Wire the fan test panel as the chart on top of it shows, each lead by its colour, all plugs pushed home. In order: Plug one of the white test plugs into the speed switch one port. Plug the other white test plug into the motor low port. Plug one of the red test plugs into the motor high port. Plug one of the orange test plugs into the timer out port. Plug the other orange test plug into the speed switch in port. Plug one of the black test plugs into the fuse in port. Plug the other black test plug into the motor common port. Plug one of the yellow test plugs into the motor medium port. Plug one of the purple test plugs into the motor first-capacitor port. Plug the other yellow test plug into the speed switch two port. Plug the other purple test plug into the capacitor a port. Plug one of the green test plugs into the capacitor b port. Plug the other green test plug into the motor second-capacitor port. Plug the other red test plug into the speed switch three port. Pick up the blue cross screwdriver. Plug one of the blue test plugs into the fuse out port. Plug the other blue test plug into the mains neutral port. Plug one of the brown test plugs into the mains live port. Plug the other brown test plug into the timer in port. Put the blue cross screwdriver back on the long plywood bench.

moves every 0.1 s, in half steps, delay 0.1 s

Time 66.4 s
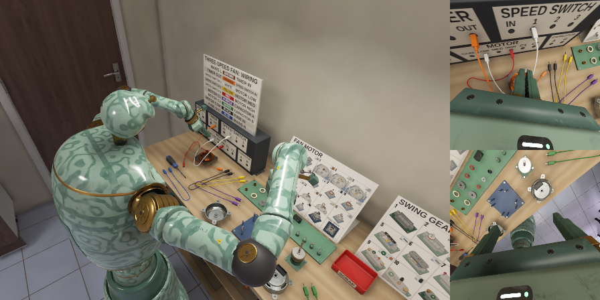C537 R547658382499600500517500401110e519621318 L485691533559580514523500403004e382635536

L527540431499534502500
L523554442499534502500
L515570465499534502500
L511578486501534503500
L516574494501530503500
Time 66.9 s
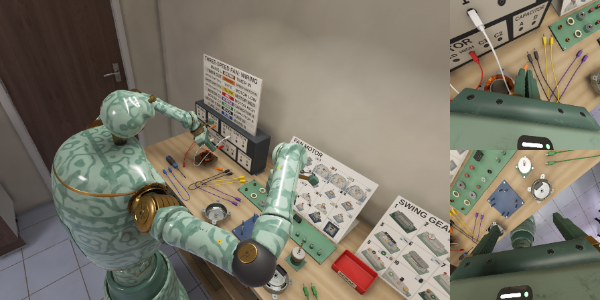C537 R547658382499600500517500401110e519621318 L492704516557582494490500400004e392640535

L526562492499524502519
L526542492500512500500
L520524494
L512512497
L506504496
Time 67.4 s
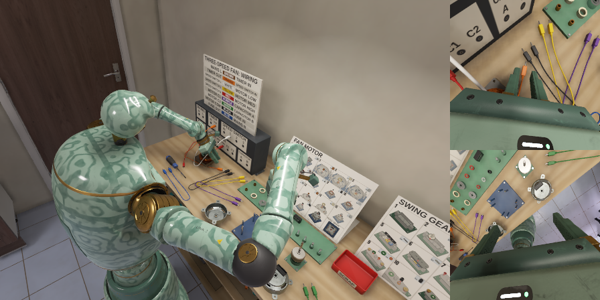C537 R547658382499600500517500401110e519621318 L497718515554583485473500404023e401648533

hold
L500500500
hold
hold
L500536496500490500500
L503568495500480500500
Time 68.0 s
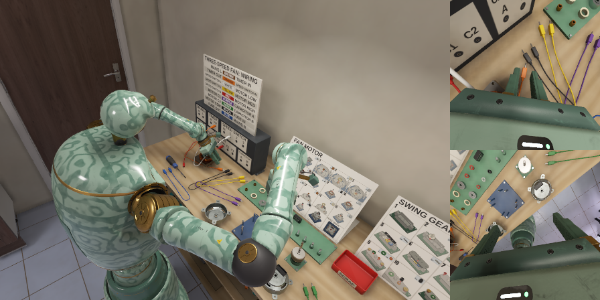C537 R547658382499600500517500401110e519621318 L499719514554582485473500404023e402649533

L502562496500486500500e518526491
L500538500
L498520499
L498508499
L500506500
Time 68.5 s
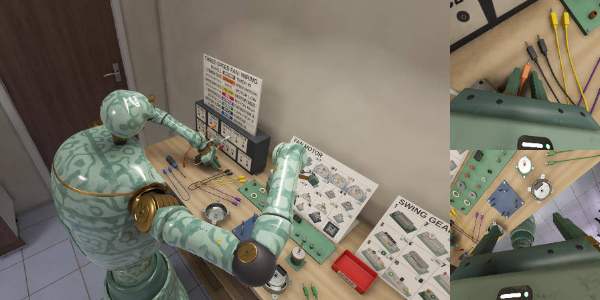C537 R547658382499600500517500401110e519621318 L499732514556582490482500402023e405654531

hold
L500506500499500502478
hold
hold
hold
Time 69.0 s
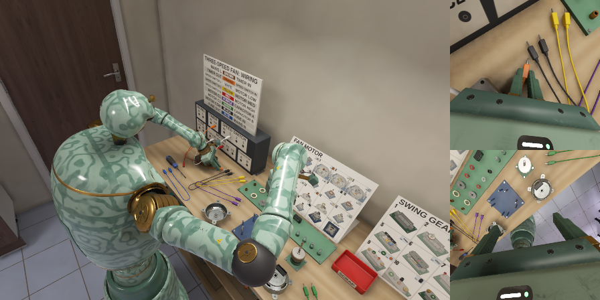C537 R547658382499600500517500401110e519621318 L499732514556582490483500402011e405654531

hold
hold
L500478496500500500500
L500448496500496500500
L500426500500484500500
L496420500499472502500
